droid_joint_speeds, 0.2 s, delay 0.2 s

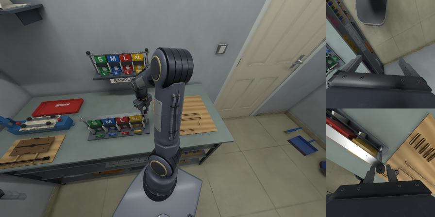R joints 4 8 -33 110 -15 52 166, 326 -434 175, 0 0 -100, -23 -97 0, 33. L joints -15 12 2 98 -20 77 23, 409 175 302, 0 0 -100, 0 100 0, 110. Torso joints 566. Base. Head -63 49. Camera 7 -70 737, 29 -59 -75, -89 -45 0

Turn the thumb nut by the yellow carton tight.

[0.09, -0.03, 0.11, 0.00, -0.03, 0.03, -0.98, 0.70, 0.00, 0.00, 0.00, 0.00, 0.00, 0.00, 0.00, 0.00, 0.001, 0.000, 0.000, 0.00, 0.00, 0.00]
